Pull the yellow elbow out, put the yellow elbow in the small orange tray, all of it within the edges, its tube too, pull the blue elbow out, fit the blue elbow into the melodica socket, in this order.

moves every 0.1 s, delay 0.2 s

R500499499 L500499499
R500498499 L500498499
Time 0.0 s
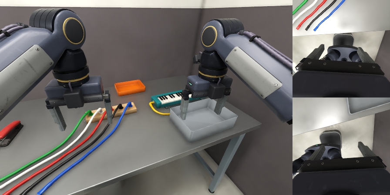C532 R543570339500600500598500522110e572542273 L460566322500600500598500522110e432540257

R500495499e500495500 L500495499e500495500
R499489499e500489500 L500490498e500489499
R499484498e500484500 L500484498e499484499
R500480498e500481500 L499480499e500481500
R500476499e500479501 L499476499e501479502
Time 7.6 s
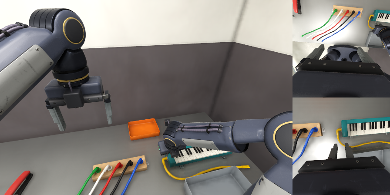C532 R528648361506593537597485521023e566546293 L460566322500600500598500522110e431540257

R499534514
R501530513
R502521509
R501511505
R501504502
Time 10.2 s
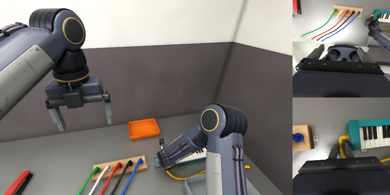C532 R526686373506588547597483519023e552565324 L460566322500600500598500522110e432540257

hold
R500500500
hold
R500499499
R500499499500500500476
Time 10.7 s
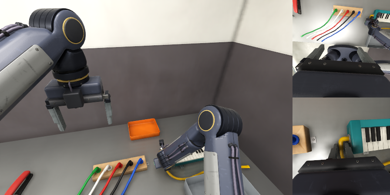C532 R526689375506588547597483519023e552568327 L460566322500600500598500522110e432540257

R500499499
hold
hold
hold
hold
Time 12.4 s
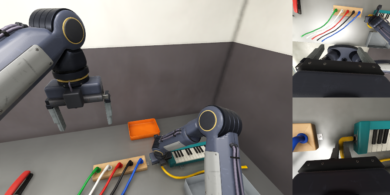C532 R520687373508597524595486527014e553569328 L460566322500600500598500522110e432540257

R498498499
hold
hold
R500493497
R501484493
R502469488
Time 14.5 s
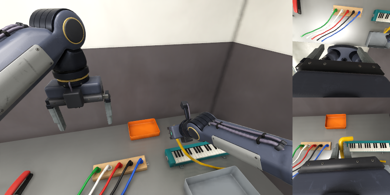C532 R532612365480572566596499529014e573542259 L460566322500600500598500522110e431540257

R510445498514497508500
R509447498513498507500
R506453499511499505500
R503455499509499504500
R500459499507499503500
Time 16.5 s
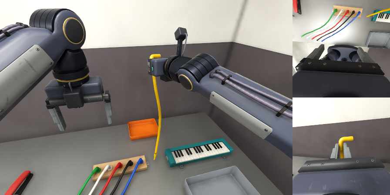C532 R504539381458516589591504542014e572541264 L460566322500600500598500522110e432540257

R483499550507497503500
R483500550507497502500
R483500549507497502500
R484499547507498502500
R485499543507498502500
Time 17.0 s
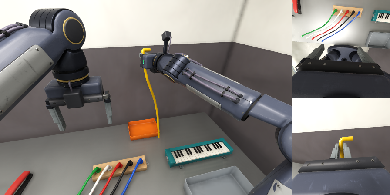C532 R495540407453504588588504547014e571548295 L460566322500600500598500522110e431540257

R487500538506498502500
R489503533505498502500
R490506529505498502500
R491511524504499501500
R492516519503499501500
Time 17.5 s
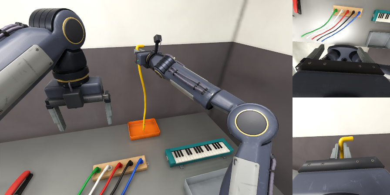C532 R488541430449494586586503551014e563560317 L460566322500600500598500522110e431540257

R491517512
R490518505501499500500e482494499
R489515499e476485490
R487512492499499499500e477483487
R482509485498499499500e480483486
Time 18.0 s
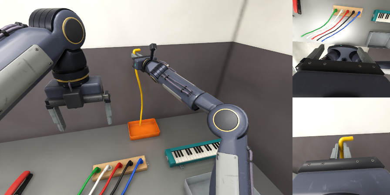C532 R483549439447489584585501553014e556565323 L460566322500600500598500522110e431540257

R477507478496498498500e484485485
R472505474495497497500
R469504471495497497500
R468504470494497497500
R468502470495497497500
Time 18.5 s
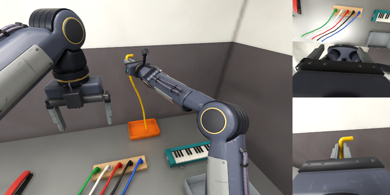C532 R473554432444494583583502556014e547556316 L460566322500600500598500522110e432540257

R474501474495498497500
R481502481497498498500
R489501489498499499500
R496501495
hold
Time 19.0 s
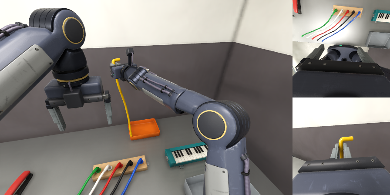C532 R459556419440504580580503560014e541551309 L460566322500600500598500522110e432540257

hold
hold
hold
R500499498
hold
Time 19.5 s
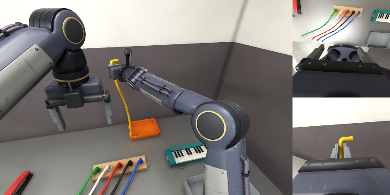C532 R457556418440505580580503560014e540551308 L460566322500600500598500522110e432540257

hold
R503503504501500500500
R506508512502500501500
R508517522503500501500
R508524530504501502500
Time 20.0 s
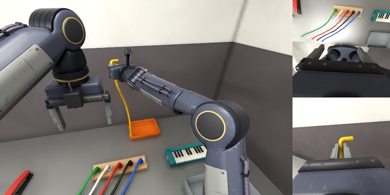C532 R458556418440505580580503560014e540551309 L460566322500600500598500522110e432540257

R507529537504502502500
R503531539504503502500
R505532538503504502500
R508533533503504502500
R514534526502504501500
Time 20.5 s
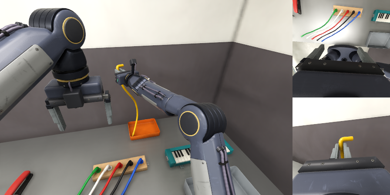C532 R461569435442498581581502558014e534560319 L460566322500600500598500522110e432540257

R520535519500503500500
R528536512498502499500
R533539505496501498500
R535540499495499497500
R535540494494498497500
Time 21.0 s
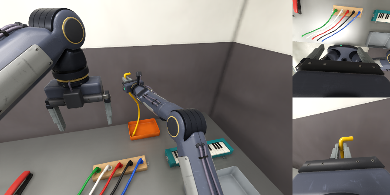C532 R469588448447497585585502553014e530571328 L460566322500600500598500522110e432540257

R532541489494497496500e521500502
R529543485494495496500e519500501
R525545480493493496500
R522545477492492495500
R517546476492491494500
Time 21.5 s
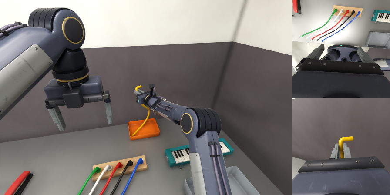C532 R486610445443508582582502557014e541571330 L460566322500600500598500522110e432540257

R511546477492490494500
R504550478491489494500
R498550479492490493500
R491550483492491493500
R485549486492492493500
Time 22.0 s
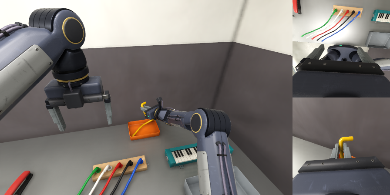C532 R494635434432525569572504569014e549574332 L460566322500600500598500522110e431540257

R481546492493494494500
R478541497494498494500
R476537502495501494500
R475533506495504495500
R478529511495507495500
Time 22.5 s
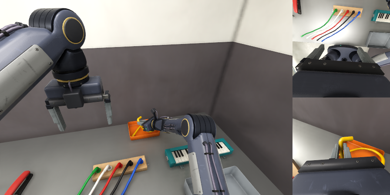C532 R486660429429542556564506577014e542584338 L460566322500600500598500522110e431540257

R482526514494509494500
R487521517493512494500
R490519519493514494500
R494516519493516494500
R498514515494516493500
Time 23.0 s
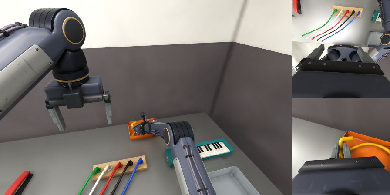C532 R476676435441555559574507567014e527595340 L460566322500600500598500522110e432540257

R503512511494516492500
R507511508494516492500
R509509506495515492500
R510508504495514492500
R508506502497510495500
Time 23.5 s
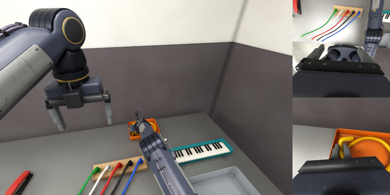C532 R476684443466569564590503544014e506608336 L460566322500600500598500522110e432540257

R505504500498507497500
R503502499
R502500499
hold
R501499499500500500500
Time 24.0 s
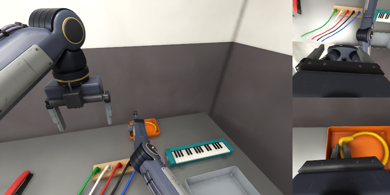C532 R478687445483574565596496529014e499618333 L460566322500600500598500522110e432540257

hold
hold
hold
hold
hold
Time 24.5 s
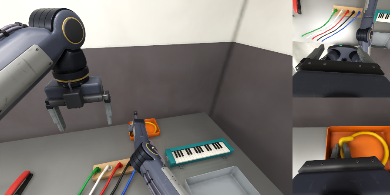C532 R479687445483575565596496529014e500618333 L460566322500600500598500522110e432540257

hold
hold
hold
R501499498500500500516
R501498498
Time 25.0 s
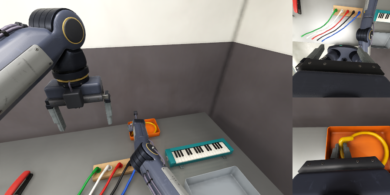C532 R479687445483575565596496529014e500618333 L460566322500600500598500522110e432540257

R501498499
hold
hold
hold
hold
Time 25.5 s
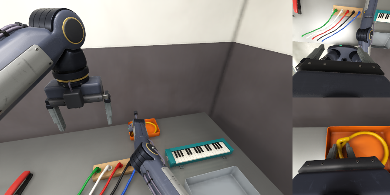C532 R479687445483575564596496529030e500618333 L460566322500600500598500522110e432540257

hold
R502497495
R503495490
R504490485
R506484481
R506476479
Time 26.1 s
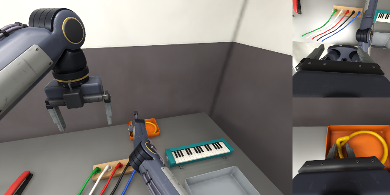C532 R479686443483575565596497529030e498615332 L460566322500600500598500522110e432540257

R506470477500501500500
R507470476499501501500
R508473475497501504500
R511481473495503508500
R512489469493504511500e523462495
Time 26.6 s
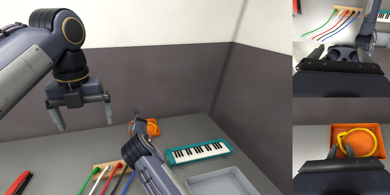C532 R482675432483574565596497528030e494595324 L460566322500600500598500522110e432540257

R513494466491504513500
R514496466490504515500
R514497466490505516500
R513497465490505516500
R513496466491504515500
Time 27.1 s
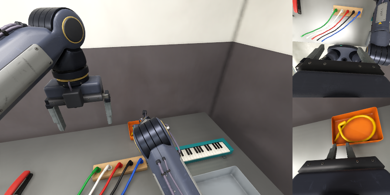C532 R488668417472578556596519521030e507575321 L460565322500600500598500522110e432540257

R513496466491504515500
R513496465490505516500
R512496465490504516500
R513496465490504516500
R513496467491505515500
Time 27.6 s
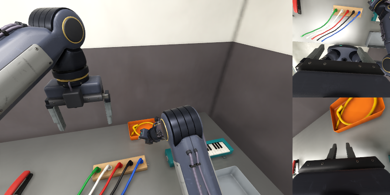C532 R494667399454576547587548508030e525563320 L460565322500600500598500522110e432540257

R513495467491505515500
R513495466491504515500
R512495466490504516500
R512496467490504515500
R509499471492504514500
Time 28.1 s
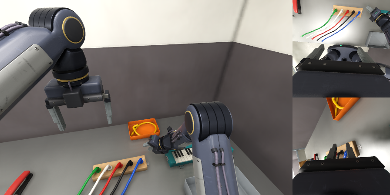C532 R501664382438568539571570491030e540558317 L460565322500600500598500522110e432540257

R505503477493503511500
R497512488495502507500
R490519497498501504500
R489519501
R492513502
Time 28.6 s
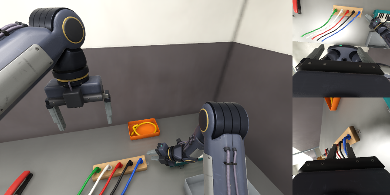C532 R504666369426558535553581477030e547559319 L460565322500600500598500522110e431540257

R497506501
hold
hold
hold
hold
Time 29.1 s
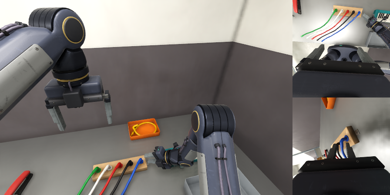C532 R501672370426557535552582476030e545564324 L460565322500600500598500522110e432540257

hold
R499499499
hold
R499499500
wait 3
R497501498500500500494
R493504497
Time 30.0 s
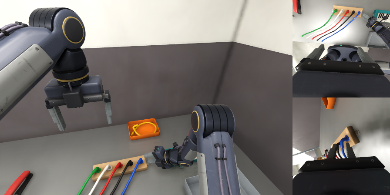C532 R500672370426557535552582476030e545564324 L460565322500600500598500522110e432540257

R486508495
R482510494
R481511496e484509508
R483511500
R486509503500501499500
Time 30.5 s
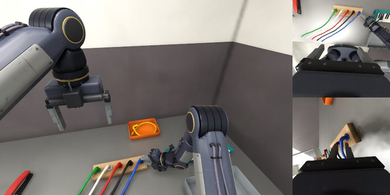C532 R494676369426557535552582476024e542566326 L460565322500600500598500522110e432540257

R489508503
R493505502500500500500
R496503501
hold
hold
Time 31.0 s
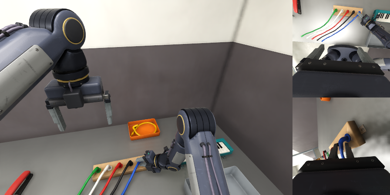C532 R488680370426558535552582476024e537571329 L460566322500600500598500522110e432540257

hold
R500499499500500500476
hold
hold
hold
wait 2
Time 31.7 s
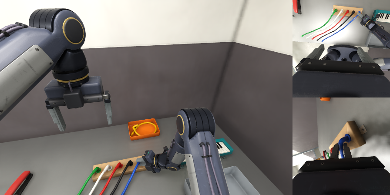C532 R488680370426558535552582475014e537571329 L460566322500600500598500522110e432540257

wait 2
R500497499501498500500
R501494499502496500500
R501492498502491501500
R501489498502487501500
R502489498503485501500
R502489498503484501500
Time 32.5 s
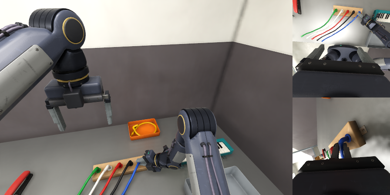C532 R488680370424558530554582479013e538571329 L460566322500600500598500522110e432540257

R502492498502485501500
R502493498500488500500
R502491498498491499500
R502490498497494498500
R501493498
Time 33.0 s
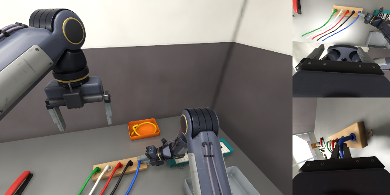C532 R489675369418556511556583496013e540571330 L460566322500600500598500522110e432540257

hold
hold
hold
hold
R501500499500499498500
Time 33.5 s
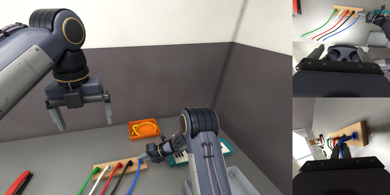C532 R490672369419558505558582497013e539570329 L460566322500600500598500522110e432540257

R503500499499498495500
R505501499499497490500
R506501499499495486500
R508501499499495484500
R509501499498495483500
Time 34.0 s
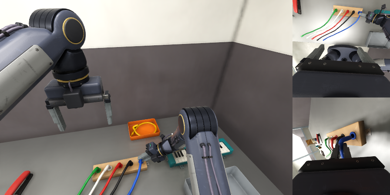C532 R491673369423564502564577497013e536568327 L460566322500600500598500522110e431540257

R509501500498495483500
R509502500498494482500
R510501499499494482500
R510501499499494482500
R510500499499494483500
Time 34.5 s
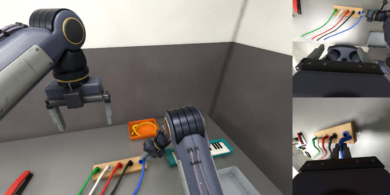C532 R496674369445583494584555503013e525565322 L460566322500600500598500522110e432540257

R510501500498495483500e466510491
R511500500498495482500e461514490
R510500500498494482500e460517489
R510499500499494482500e462519489
R511499500499494482500e463523489
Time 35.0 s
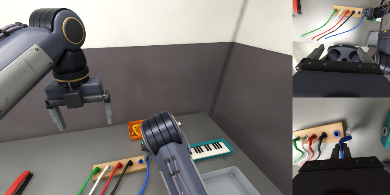C532 R501675370475596487596526510013e508568317 L460566322500600500598500522110e432540257

R511498500499495483500e466525490
R511498500498495483500e468528491
R511498500498494483500e470530492
R511499500498494482500e473531492
R511498500499495482500e476532492
